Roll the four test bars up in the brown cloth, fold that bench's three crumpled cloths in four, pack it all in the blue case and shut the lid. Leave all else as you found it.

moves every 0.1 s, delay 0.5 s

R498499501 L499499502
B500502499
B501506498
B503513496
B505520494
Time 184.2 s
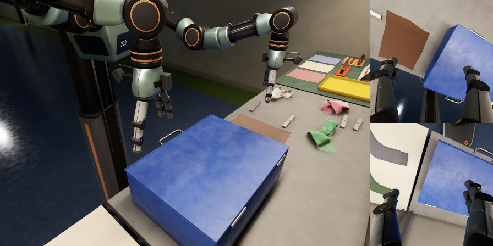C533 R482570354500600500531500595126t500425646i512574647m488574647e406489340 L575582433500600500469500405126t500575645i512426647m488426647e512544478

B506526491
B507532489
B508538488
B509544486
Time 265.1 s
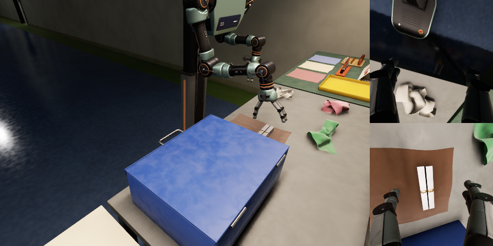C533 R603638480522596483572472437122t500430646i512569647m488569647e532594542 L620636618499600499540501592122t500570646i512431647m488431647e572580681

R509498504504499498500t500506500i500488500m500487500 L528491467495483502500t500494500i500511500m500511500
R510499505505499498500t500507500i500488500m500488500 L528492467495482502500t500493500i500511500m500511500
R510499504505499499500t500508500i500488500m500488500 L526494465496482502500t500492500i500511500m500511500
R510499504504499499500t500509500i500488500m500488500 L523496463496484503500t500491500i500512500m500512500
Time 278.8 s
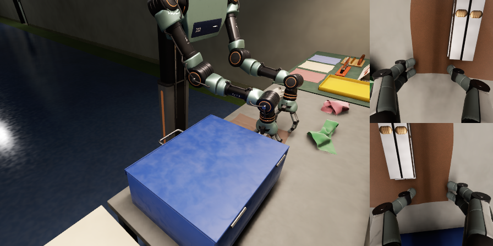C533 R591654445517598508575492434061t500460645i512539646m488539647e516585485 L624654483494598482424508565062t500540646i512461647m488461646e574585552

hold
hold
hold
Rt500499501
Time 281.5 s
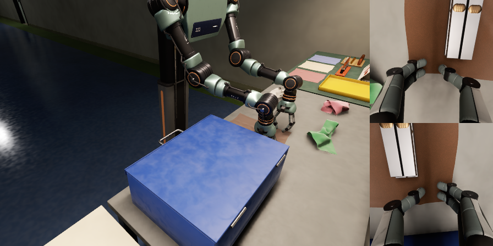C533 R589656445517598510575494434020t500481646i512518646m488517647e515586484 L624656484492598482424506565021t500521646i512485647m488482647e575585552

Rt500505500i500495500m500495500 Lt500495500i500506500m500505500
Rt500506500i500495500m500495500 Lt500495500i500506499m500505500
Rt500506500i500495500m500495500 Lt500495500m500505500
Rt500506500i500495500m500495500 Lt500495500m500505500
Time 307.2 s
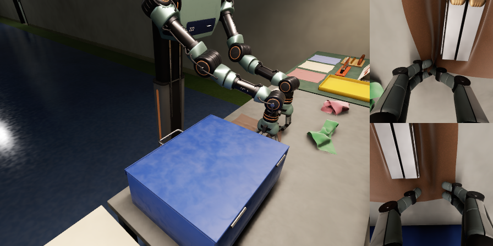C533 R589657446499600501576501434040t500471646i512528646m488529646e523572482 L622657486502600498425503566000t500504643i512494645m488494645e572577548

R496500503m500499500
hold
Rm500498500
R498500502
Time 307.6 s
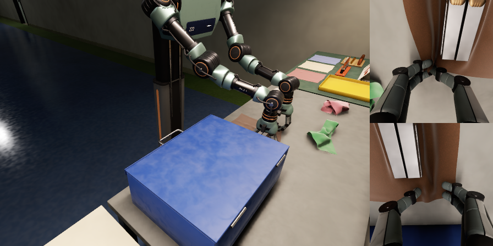C533 R588657447499600501576501434041t500471646i512529647m488529647e522574484 L622657486502600498425503566000t500504643i512494645m488494645e572577548

hold
Rm500499500
Rt500504500i500496500m500495500
Rt500505500i500495500m500494500
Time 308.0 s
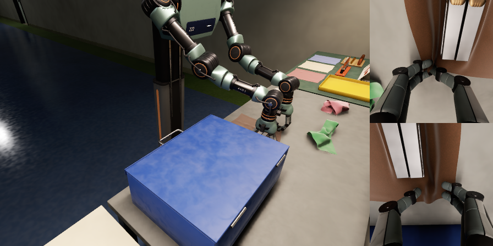C533 R587657447499600501576501435039t500471646i512528647m488528647e521575484 L622657486502600498425503566000t500504643i512494645m488494645e572577548

R498500501500500499500t500505500i500495500
Rt500505500i500495500m500495500
R498500501499500499500t500505500i500495500m500495500
R498500501t500505500i500495500m500495500
R498500502t500505500i500495500m500495500
R498500501499500499500t500505500i500495500m500495500
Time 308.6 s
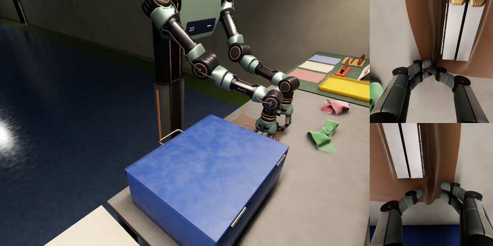C533 R587657447499600501576501435031t500476646i512524647m488522647e521575485 L622657486502600498425503566000t500504643i512494645m488494645e572577548

Rt500505500i500495500m500495500
R499500501499500499500t500505500i500495500m500495500
Rt500505500i500495500m500495500
R499500500t500505500i500495500m500495500
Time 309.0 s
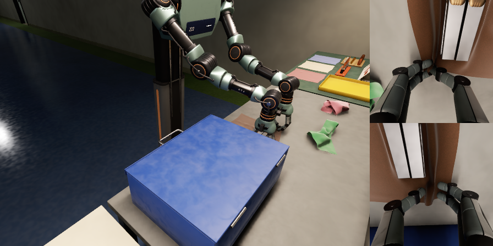C533 R586657448500600500576500435020t500481645i512519647m488517647e520576486 L622657486502600498425503566000t500504643i512494645m488494645e572577548

Rt500505500i500495500m500495500
Rt500505500i500495500m500495500
Rt500505500i500495500m500495500
Rt500505500i500495500m500495500
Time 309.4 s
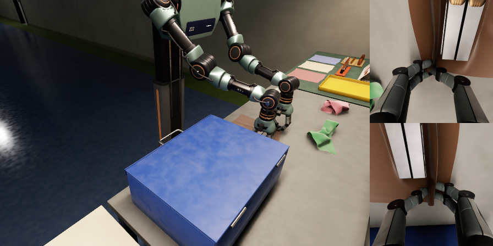C533 R586657448501600499576499434008t500487645i512513647m488512647e519577487 L622657486502600498425503566000t500504643i512494645m488494645e572577548

Rt500505500i500495500m500495500
Rt500500499i500494500m500495500
Rt500503499i500498499m500497499
Rt500507497i500495497m500494497
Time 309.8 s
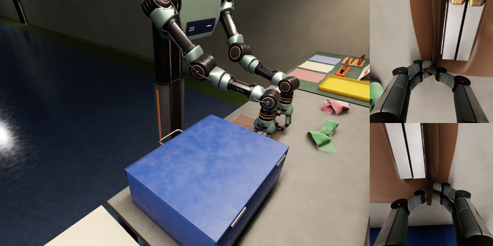C533 R586657448501600499576499434000t500492645i512508647m488506647e519578487 L622657486502600498425503566000t500504643i512494645m488494645e572577548

Rt500511495i500493496m500493496
Rt500511496i500493497
R499501500
R500501499t500507497i500496498m500495498 L500499500t500490494i500510495m500509495
R501501498t500497499i500506499m500505499 L501499499501500501500t500502499i500499499m500498499
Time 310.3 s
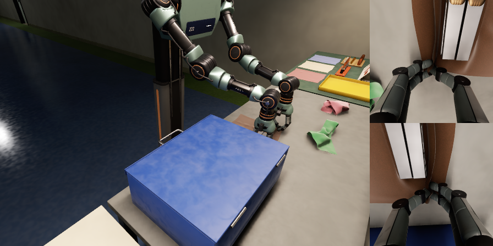C533 R586657448501600499576498434000t500492646i512505647m488504647e519578487 L622657486502600498425503566000t500504643i512494645m488494645e572577548

R501501497500500500500t500487499i500515499m500516499 L502499498t500516502i500487501m500487501
R502500497500500501500t500484500i500518500m500518500 L502499498501500501500t500519503i500483502m500483502
R501499497501500501500t500483500m500515500 L502498498501500501500t500518503i500484502m500484502
R501499498t500487500m500510500 L501498499501500502500i500492501m500491501
R501499498t500491500m500507500 L501499499t500506501i500496500
R501499499501501501500t500499500 L501499499501500501500t500501500i500499500m500499500
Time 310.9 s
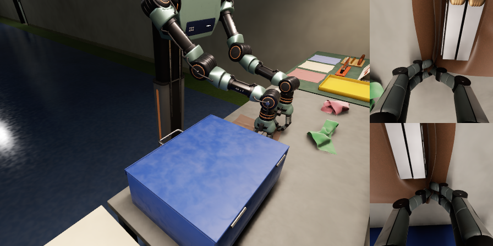C533 R587657448501600499576499435000t500491645i512507646m488505647e520577486 L622657486502600499425502566000t500505642i512493645m488493645e574576546

R502498498t500501500i500499500m500501500 L501498499501500501500t500499500i500499500
R503498497t500509498i500494499m500493499 L502498499
R503497497t500516496i500488497m500487497 L502497498
R502495498t500519494i500486496m500484496 L501495498
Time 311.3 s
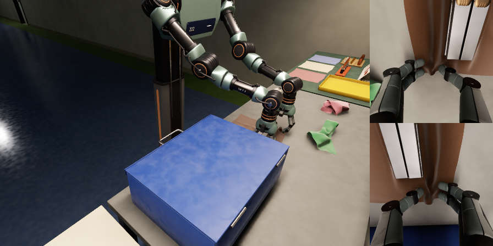C533 R588657446500600500576500435031t500473645i512522646m488522646e521574484 L623657484500600500425500566030t500525645i512478647m488477647e578572544

R502494498t500497502i500506501m500504501 L501494498
R502495498 L500495499
R503495497 L501495499
R503495497 L501495499
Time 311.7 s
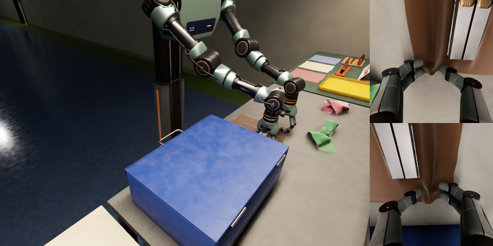C533 R589657445499600501575502434027t500476644i512519646m488522646e524571481 L625657484499600501425498566030t500524645i512477646m488477646e581569542

R503495497 L502495499
R502495498t500499500 L501495499
R501495499 L500495500
L499496501500500500500
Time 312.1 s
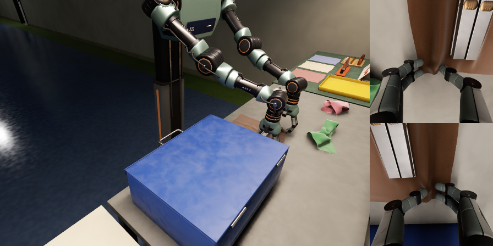C533 R591655444499600501575501434024t500479645i512520646m488520646e526567479 L625655482499600501425498566030t500524645i512477646m488477646e582566541

hold
hold
hold
hold
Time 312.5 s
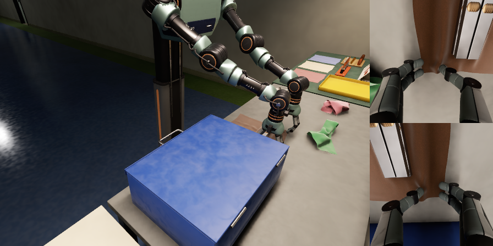C533 R593654442499600501575501434029t500476645i512523646m488523646e529562475 L627654481498600501425498566030t500524645i512477646m488477646e584563539

Rt500499500i500501500m500501500 Lt500501500i500499500m500499500
R497498502t500494500i500506500m500506500 L497499503t500502500i500498500m500498500
R496499503 L495500505
R495500504 L494500506
R494500505 L494500507
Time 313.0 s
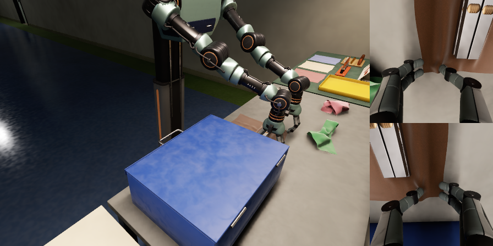C533 R593654442499600501575501434030t500476645i512523646m488523646e529561475 L627654481498600501425498566030t500524645i512477646m488477646e585562539

R495500504 L494500506
R496501503 L495501505
R498501502 L497501503
R498502501 L498502502
R498502501 L498503502
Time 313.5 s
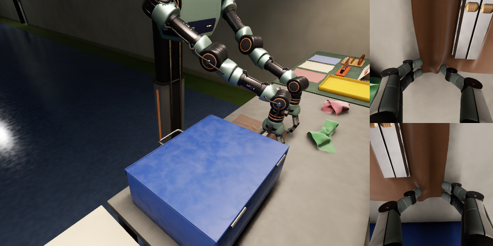C533 R592655443499600501575501434041t500470645i512528646m488528646e527565477 L626655482498600501425498566034t500526645i512475646m488475646e581567542

R497502501 L499503501
R497501502
hold
Rm500501501
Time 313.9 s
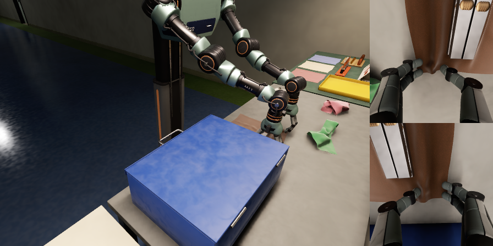C533 R592656443499600501575501434041t500470645i512529646m488529646e527565477 L624656483498600501425498566034t500526645i512475646m488475646e580569543

Ri500501501
hold
hold
Lm500499501
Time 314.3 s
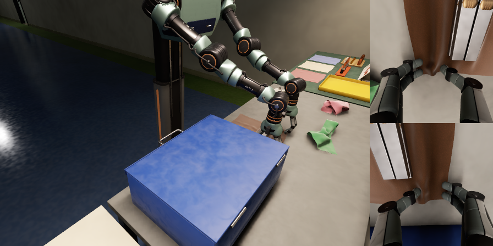C533 R592657443499600501575501434041t500470645i512528646m488528646e528563476 L624657483499600501425498566034t500526645i512475646m488475646e581568542

R496500503i500502501m500502501 L498499502
R495500504 L497499503
R494500504
R494500504 L497500503
R495500504m500501500
R495501504 L497500503
Ri500500499
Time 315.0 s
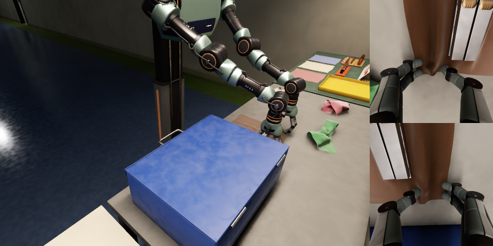C533 R592657443500600501575501434041t500470645i512529647m488529647e527565477 L624657483499600501425498566034t500526645i512475646m488475647e580569542

R496500503m500499499
R496500503i500499499
Ri500499500
hold
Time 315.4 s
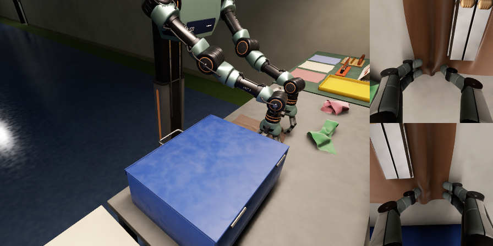C533 R591657444500600501575501434043t500470645i512530647m488530647e526568479 L624657484499600501425499566034t500526645i512475646m488475647e580570543

Rt500504500i500496500m500497500 Lt500496500i500504500m500505500
R498500501499499500500t500505500m500496500 L497500502500500500500t500495500m500506500
R498500501499500499500i500496500 L497500503499500499500i500504500
R497500502499500498500t500505500i500496500m500496500 L498500503498500498500t500495500i500504500m500505500
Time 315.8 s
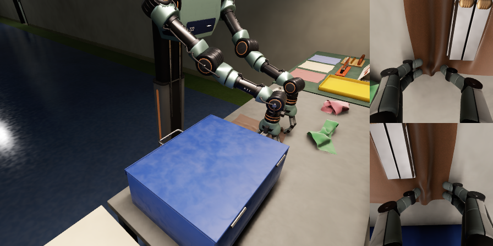C533 R590657445499600501575501434042t500470645i512530646m488530646e525569480 L624657484499600501425499566034t500526645i512475646m488475647e579570543

R497500502498500498500t500505500i500496500m500496500 Lt500495500i500504500m500505500
Ri500496500m500496500 L498500501499500499500i500504500m500505500
Rt500504500i500496500m500496500 Lt500496500i500504500m500505500
Rt500504500i500496500m500496500 Lt500496500i500504500m500505500
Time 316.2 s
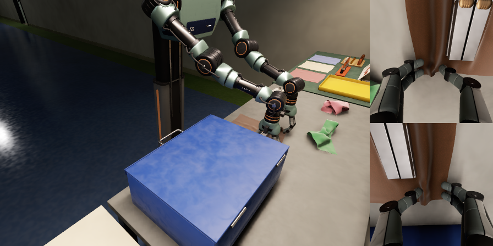C533 R590657444500600500575500434035t500474645i512526646m488526646e524570481 L624657484499600500425500566026t500522645i512479646m488480647e578572544

Rt500504500i500496500m500496500 Lt500496500i500504500m500505500
Rt500504500i500496500m500496500 Lt500496500i500504500m500505500
Rt500504500i500496500m500496500 Lt500496500i500504500m500505500
Rt500504500i500496500m500496500 L500500501t500496500i500504500m500505500
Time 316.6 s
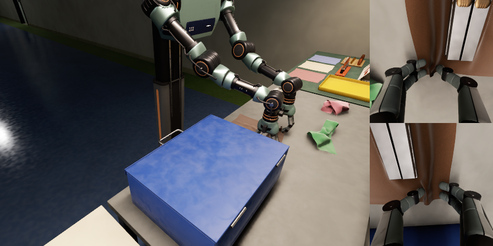C533 R590657445502600498575498434026t500479645i512522646m488522646e523573483 L623657484501600498425502566016t500517645i512483646m488485647e576574545

Rt500504500i500496500m500496500 Lt500496500i500504500m500505500
Rt500504500i500496500m500496500 Lt500496500i500505500m500505500
Rt500504500i500496500m500496500 Lt500495500i500505500m500505500
Rt500505500i500496500m500496500 Lt500495500i500505500m500505500
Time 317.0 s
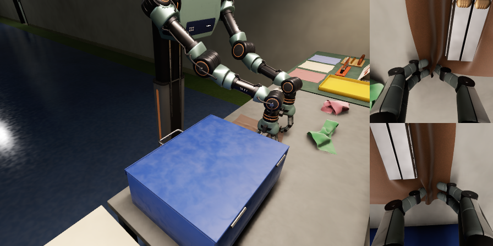C533 R590657445502600499575498434018t500482645i512517646m488518646e523573483 L623657484501600498425502566007t500513645i512487646m488490647e576574545

Rt500505500i500496500m500496500 Lt500495500i500505500
Rt500505500i500496500m500496500 Lt500500499i500505500
Rt500505500i500496500m500496500 Lt500500499i500505500
Rt500505500i500496500m500496500 Lt500494498i500502499m500505498
